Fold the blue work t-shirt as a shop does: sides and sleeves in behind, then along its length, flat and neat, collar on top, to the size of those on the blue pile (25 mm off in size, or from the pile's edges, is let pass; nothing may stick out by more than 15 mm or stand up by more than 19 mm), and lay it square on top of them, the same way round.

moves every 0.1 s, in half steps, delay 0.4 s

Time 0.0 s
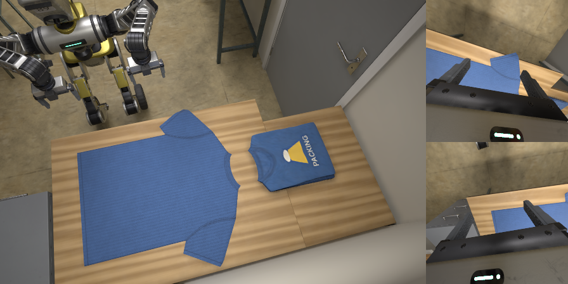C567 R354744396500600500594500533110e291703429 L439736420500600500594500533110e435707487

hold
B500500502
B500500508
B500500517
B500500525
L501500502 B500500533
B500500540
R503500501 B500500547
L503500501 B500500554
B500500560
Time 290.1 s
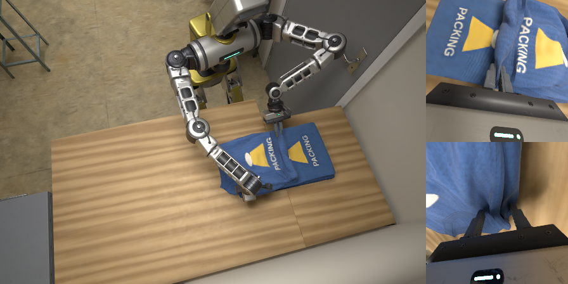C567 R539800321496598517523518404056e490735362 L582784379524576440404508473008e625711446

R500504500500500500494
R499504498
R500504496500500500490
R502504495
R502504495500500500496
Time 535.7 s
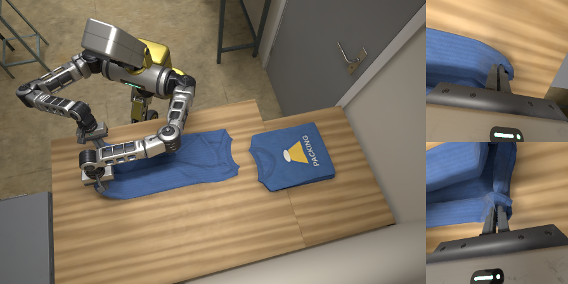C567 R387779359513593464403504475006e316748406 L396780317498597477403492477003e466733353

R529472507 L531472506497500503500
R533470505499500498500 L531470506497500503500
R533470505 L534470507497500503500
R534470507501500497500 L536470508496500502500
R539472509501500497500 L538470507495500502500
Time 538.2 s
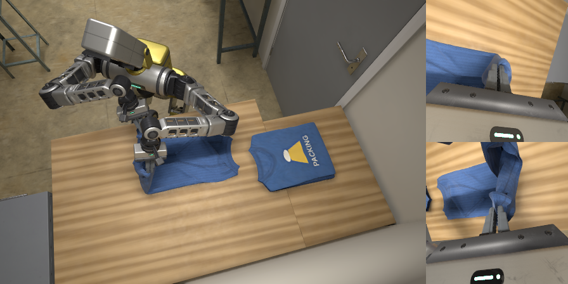C567 R436752369522591464404513474006e355725392 L446752327485590459405475482003e517730368

L510500502498500501500
R503500501
L500500500
hold
hold
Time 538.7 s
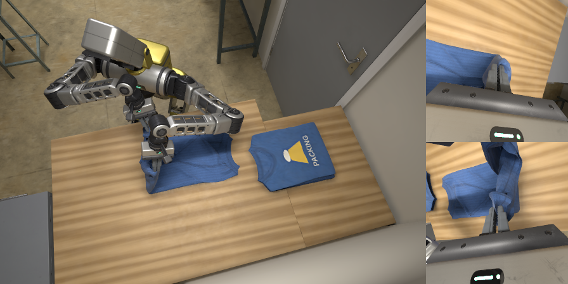C567 R442751370523590464404514474006e361724391 L452752328484589458405475482003e523732372

hold
L497500499
B500500502
R497500499 B500500503
L498500501500502500500 B500500504
R497500499 L496500500 B500500505
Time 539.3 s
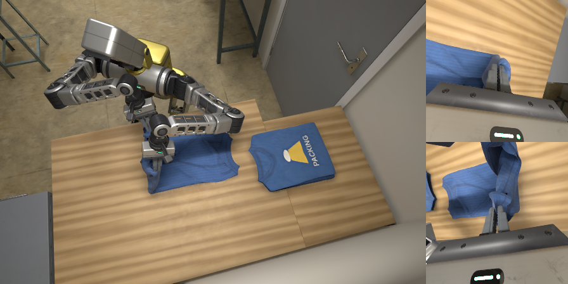C567 R442751370523590464404514474006e361724391 L452752328484589457405475482003e523732372

R496500500500502500500 L493500499 B500500506
R494500501 L490500498500502500500 B500500507
R493498499500502500500 L490500498 B500500508
R493500499500502500500 L490500498500502500500 B500500509
R493500499500504500500 L488500497500504500500 B500500509
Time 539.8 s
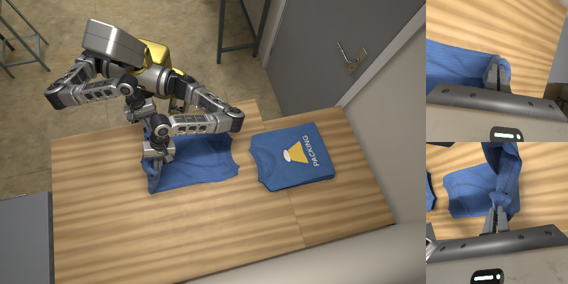C567 R443751370524590464405514473006e361724390 L452752328485589457405475482003e523732373

R490500498500504500500 L483500496 B500500510
R488500499500504500500 L481500497499504503500 B500500512
R488500499500504500500 L483498496499504503500 B500500513
R488500497500504500500 L483498496500506500500 B500500513
R485500496500504500500 L479500496500506500500 B500500514
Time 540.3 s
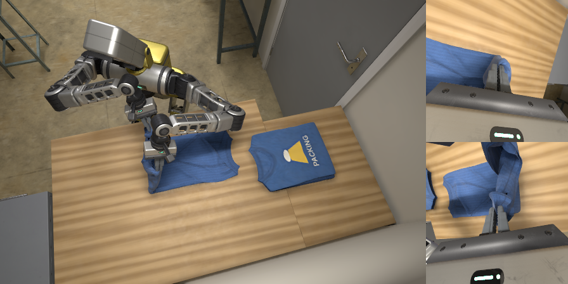C567 R443751370524590464405514473006e362724389 L453752328485589457405475481003e524731374

R485500496500506500500 L476500495500506500500 B500500515
R486500497500506500500 L476500495500504500500 B500500516
R483500496500506500500 L473500494500506500500 B500500517
R481500497500506500500 L473500494500506500500 B500500518
R481500497500506500500 L473500494500506500500 B500500518
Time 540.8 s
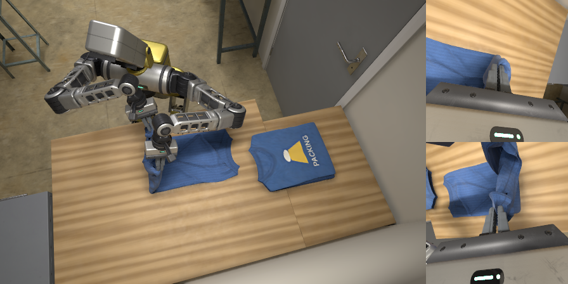C567 R444751370524590464405514472006e362724385 L454752329485589457405474480003e525730377

R481498495500506500500 L471500493498508501500 B500500519
R481498495500508500500 L468500492498508501500 B500500520
R479500496500508500500 L468500492500506500500 B500500520
R476500495500508500500 L466500493500508500500e479488487 B500500520
R476500495500508500500 L465500494500508500500 B500500521
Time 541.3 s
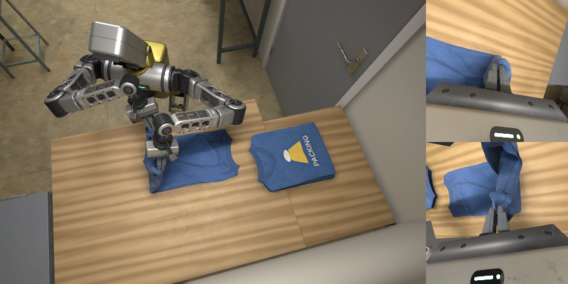C567 R445751370524590464405514471006e363723381 L455752329486589457405475479003e525729380

R478500494500508500500 L466498493501508502500 B500500522
R478500494500508500500 L466500491501508502500 B500500523
R476500495500508500500 L464500492498508501500 B500500523
R474500496500508500500 L462500493498508501500 B500500523
R474500496500508500500 L459500492500510500500 B500500524
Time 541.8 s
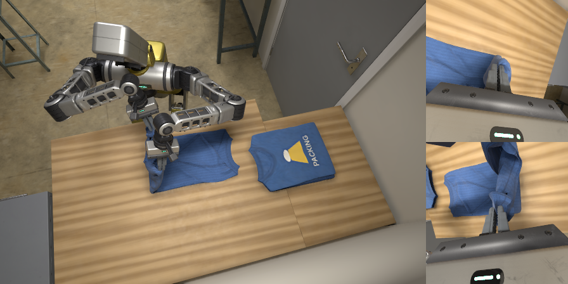C567 R445751370524590464405514471006e364723378 L456752329486589457406475479003e525727383

R473500494500510500500 L461500491500510500500 B500500524
R473500494500510500500 L461500491500510500500 B500500524
R473500494500510500500 L458500490500510500500 B500500524
R473500494502510499500 L458500490500510500500 B500500525
R473498494500508500500 L459498492498508501500 B500500525
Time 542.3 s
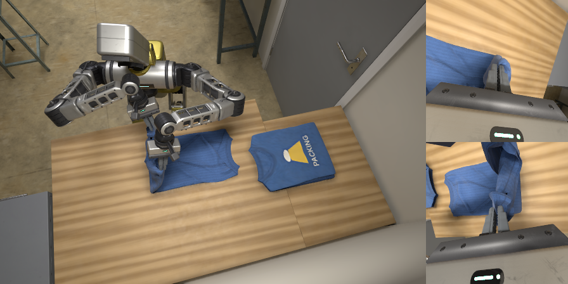C567 R446751371524590464406514470006e366723372 L457752329486589457406475478003e524725388

R473500494500508500500 L459500492498510501500 B500500525
R471500493500510500500 L458500490500510500500 B500500525
R471500493500510500500 L457500491500510500500 B500500525
R472498495500510500500 L457500491500510500500 B500500525
R473500494500510500500 L458500490500510500500 B500500525
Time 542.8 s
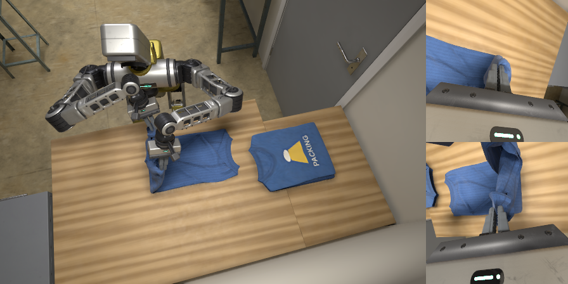C567 R446751371525590465406514469006e368724366 L457752329486589456406474478003e522725392

R473500492500510500500 L458500490501510502500 B500500525
R471500493500510500500 L458498490498510501500 B500500524
R472500495500510500500 L458498490498510501500 B500500524
R473500494500510500500 L457500491500510500500 B500500524
R473500494500510500500 L458502490500510500500 B500500524
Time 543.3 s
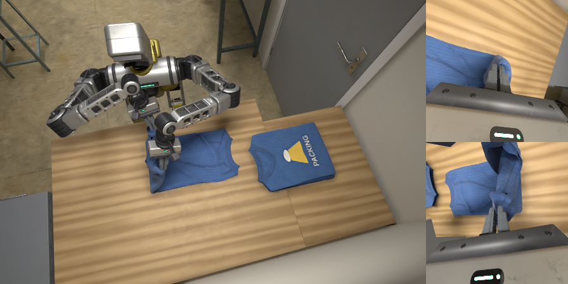C567 R446751371525590465406514469006e370724361 L458752329486589457406475478003e519724396

R473500494500510500500 L458500490500508500500 B500500524
R473500494500508500500 L461500491500508500500e471492489 B500500523
R473500494500508500500 L461500491500510500500 B500500523
R473500494500510500500 L459500492498510501500 B500500522
R473500494500510500500 L459498492498510501500 B500500522
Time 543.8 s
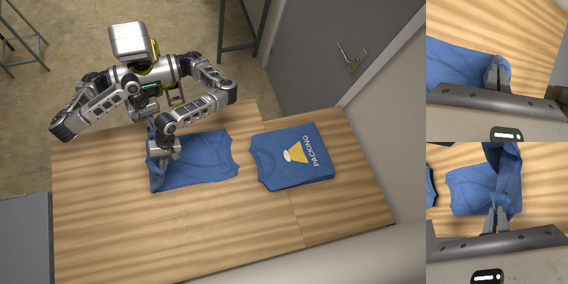C567 R446751371525590465406514470006e372724357 L457752329486589457406475478003e517724399

R473500494500508500500 L463498490500508500500 B500500522
R475500493500508500500 L464500492500508500500 B500500521
R476500495500508500500 L464502492500508500500 B500500520
R476498495500508500500 L464500492500508500500 B500500519
R478498494500508500500 L466500491500508500500 B500500519
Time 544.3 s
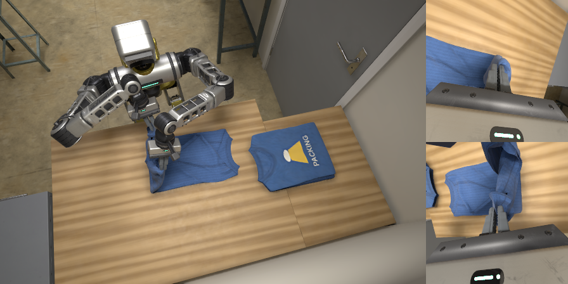C567 R446751371525590464406514470006e375724353 L457752329486589456406475478003e514723403

R478500494500508500500 L468500492500508500500 B500500518
R479500496500508500500 L468500492501508502500 B500500518
R479500496500508500500 L468500492499508503500 B500500517
R481500495500508500500 L469500494498506501500 B500500516
R482500495500506500500 L471500493500506500500 B500500515
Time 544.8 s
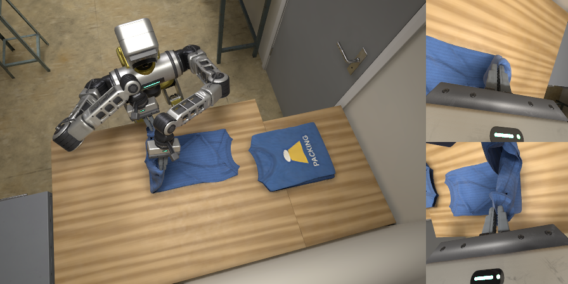C567 R446751370525590464406514470006e378725349 L457752329486589457406475478003e509723406

R481500495500506500500 L473498492500506500500 B500500514
R483500496500506500500 L473500494500506500500 B500500513
R486500497500506500500 L476500495500506500500 B500500513
R486500497 L476500495500506500500 B500500512
R486500497500504500500 L479500496500506500500 B500500511
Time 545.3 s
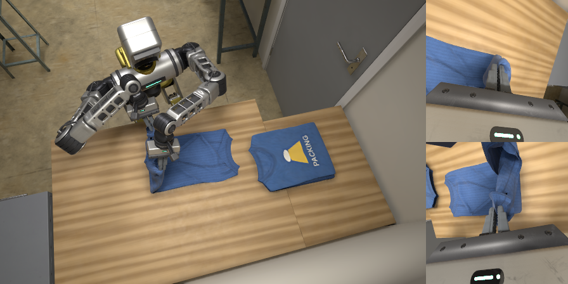C567 R445751370524590464406514470006e380725346 L456752329486589457406474479003e506724408

R486500497500506500500 L479500496 B500500510
R488500497 L482498495498504501500 B500500509
R488500497500504500500 L482500495 B500500507
R488500499502504499500 L485500496500504500500 B500500506
R490500498500504500500 L486500497 B500500506
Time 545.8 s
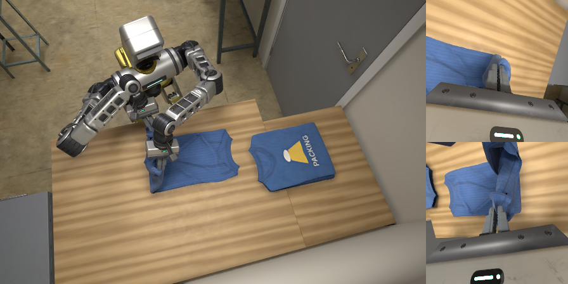C567 R445751370524590464405514471006e381725344 L456752329485589457406475479003e503724409

R493500499 L488500499500504500500 B500500505
R495500498500502500500 L492500497 B500500504
R495498498 L492500497
R496500500 L493500499500502500500 B500500502
R496500500500502500500 L494500501
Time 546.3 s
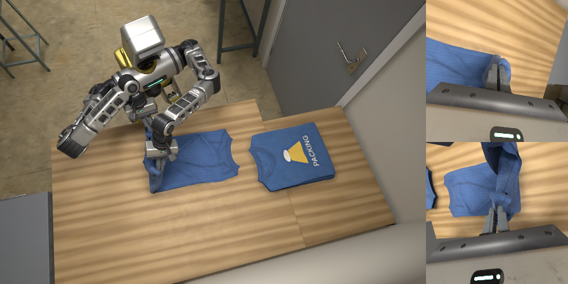C567 R444751370524590464405514472006e381725343 L454752329485589457405475480003e501724410

L496500500
L495500498
hold
hold
hold
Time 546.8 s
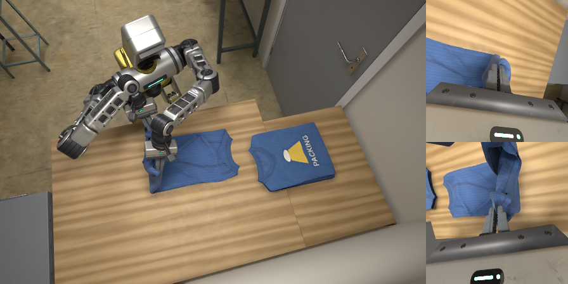C567 R443751370523590464405514472006e381725343 L454752329485589457405475481003e500724410

R507500501 L507500501
R514500503501500502500e509486507 L514500503501500502500
R519502505e508480509 L519502505502502504500
R520502506501502502500e512482508 L519502505
R524504505e518484507 L521504504499502503500
R526504504501500502500e519482509 L524504505500502504500
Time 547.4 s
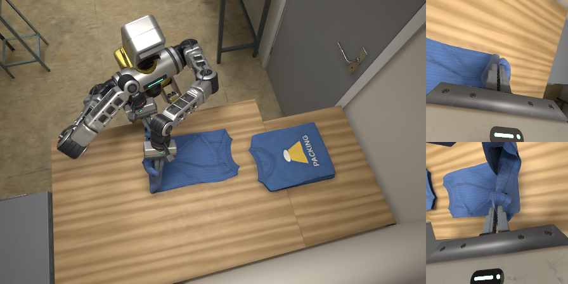C567 R444751370523590464405513473006e382724343 L454752328485589457405475481003e500724410

R527504506501500502500e516478512 L527504506
R529506507501500502500e516474517 L529506507502500504500
R532508508501502502500e521472517 L531508506502502504500
R534510507502502504500e530480513 L534510507502502504500
R535512506 L534510507502502504500
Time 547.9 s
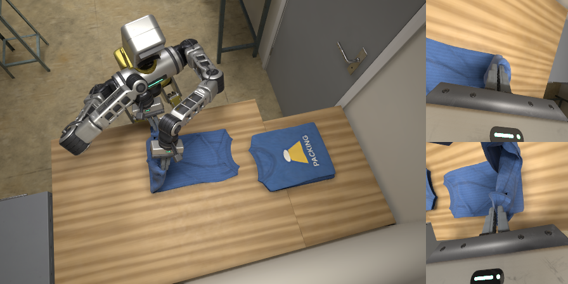C567 R450752371521591464404511474006e386720345 L459752330482589458406472482003e506726411

R538514507502500504500 L538512507501502506500
R539514509 L541512508
R542516510500500504500 L541516508500500504500
R543520509500502504500 L543520508502500505500
R548526510502502504500 L548526510502502505500
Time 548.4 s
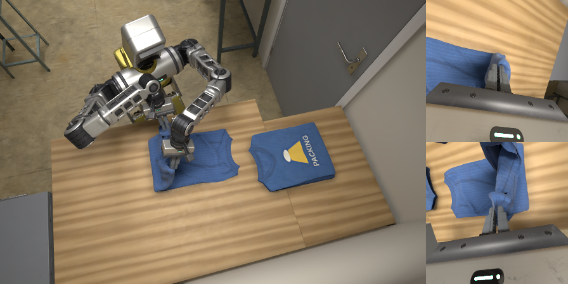C567 R459755373518592465404509475006e393715349 L468755331478589459406469483003e513728414

R550532509502500504500 L550532511501502506500
R550536511500500504500 L550536511
R550540511500500504500 L550540511500502504500
R550542509500500504500 L548542510501502506500
R548542510502502504500 L547542508501500506500
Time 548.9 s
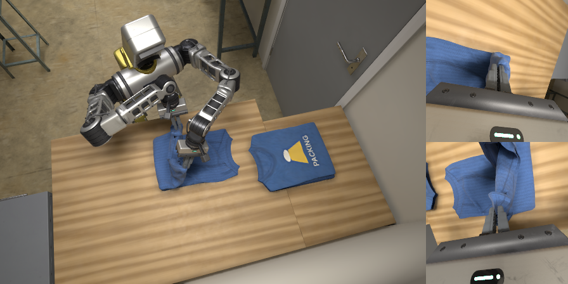C567 R472761376513593466403504476006e409716352 L481761334473588460408464484003e525735420

R543540509502502504500 L545540509502500504500
R539538509500500504500 L542538510502502504500
R536536508500500504500 L536538508502502504500
R535534506502500504500 L534536507502500504500
R533534505502500504500 L531534506502500504500
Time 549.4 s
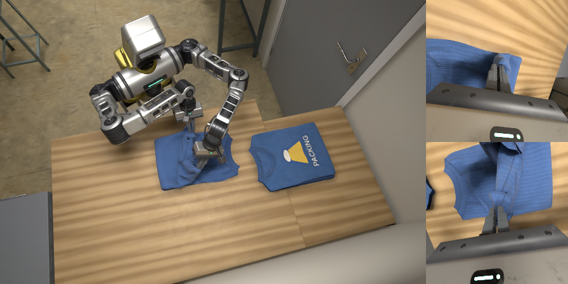C567 R484771378509594466403500476006e421719355 L493771336468586460410460485003e533742424

R529534507502500504500 L531532506
R527532508 L528532505502502504500
R524530505501502502500 L524530505
R524528505 L524528505501500502500
R521526504499500503500 L522528506501500502500
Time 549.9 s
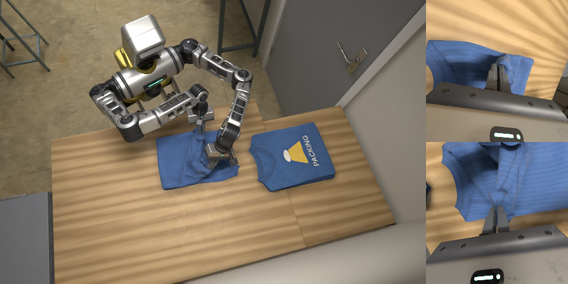C567 R495782381504594467403496477006e433726360 L504782339465586462411457485003e538750429

R519526503500500504500 L519526505
R517524504 L517524504501500502500
R515522504501500502500 L514522503503500501500
R512520503501500502500 L512520501503502501500
R510516502 L510516502
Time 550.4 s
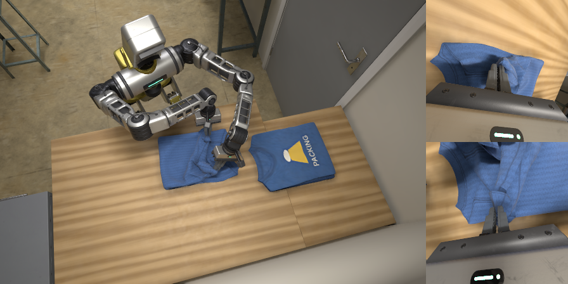C567 R501789382502594467403494477006e438730363 L510789340462585463412455485003e540754431

R507510501 L507510501501500502500
L503504501
hold
hold
hold
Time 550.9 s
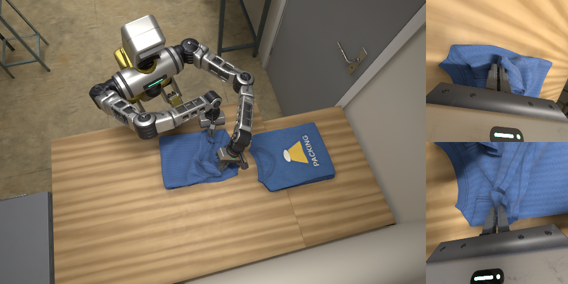C567 R505795383499595468403492477006e442734366 L514795341461585465412454485003e540757432

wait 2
L504500498498500501500
L505502498
L506502499496500502500
L505502498
L508502499496498502500
L508504499496498500510
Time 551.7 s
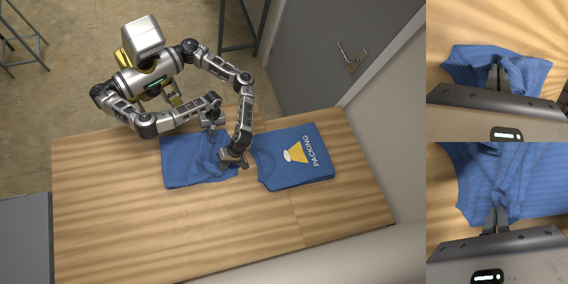C567 R505795383500595468403492477006e443734366 L515795341461585464413453485003e540758432

L511504500496500500505
L510506498496500500509
L513506499
L513506499497500499512
L515504500497498499500
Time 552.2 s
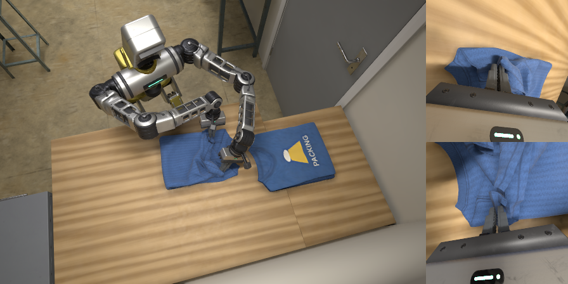C567 R505795383500595468403492477006e443734366 L517796340461583461413453486009e541759434

L518502501497498499500
L523500503497498499500
L528500503497498497500
L530498504497500497500
L530498504497500497503
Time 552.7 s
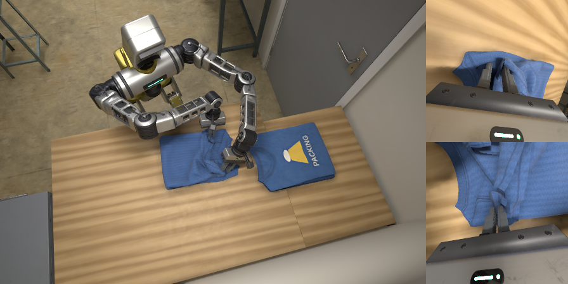C567 R505795383500595468403492477006e443734366 L520797340461582458413452487023e542760435

L528498503496498495500
L523496503
L519490503498498496500
L516484502498498495500
L512476501
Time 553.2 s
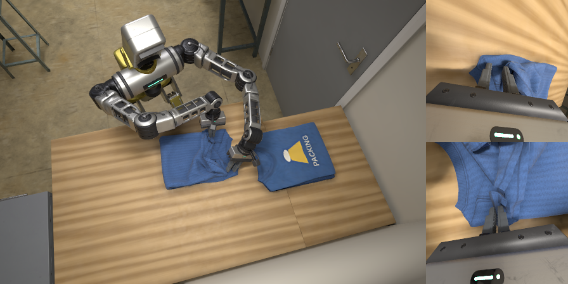C567 R505795383500595468403492477006e443734366 L528797341464582455412454488026e544760438

L509470500498498496503
L506466499498498496500
L504464500498500496500
L504466500498500496500
L503470501
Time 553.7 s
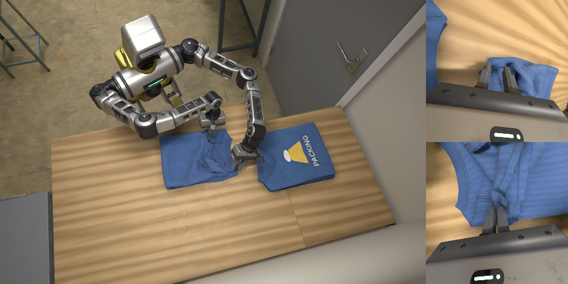C567 R505795383500595468403492477006e443734366 L532794342467582453411457487026e544758439

L501482502501498497500
hold
L499500498500500500500
hold
hold
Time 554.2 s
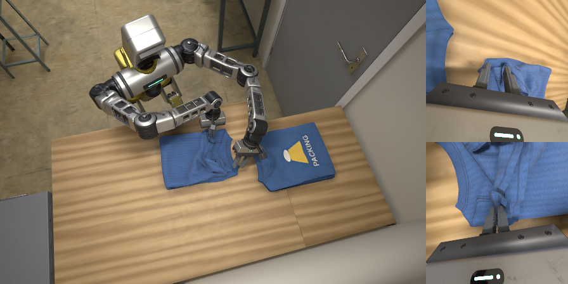C567 R505795383500595468403492477006e443734366 L534784342470583452409460487029e544753439

R501502502
R503504503
R505504502502502499500
R507504501
R508506503501500497500
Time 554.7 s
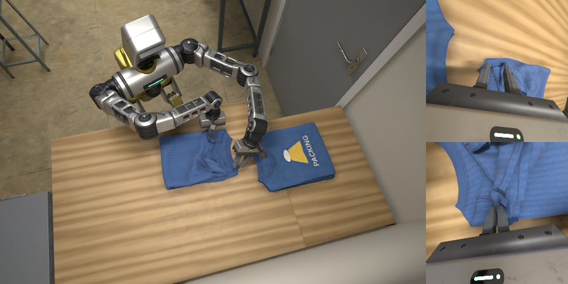C567 R505795383500595468403492477006e443734366 L534784342471583452409460486029e544753439

R509506505500498496500
R509506505500498496500
R509506505502500495511
R509506505501500493500
R511504504501500493506
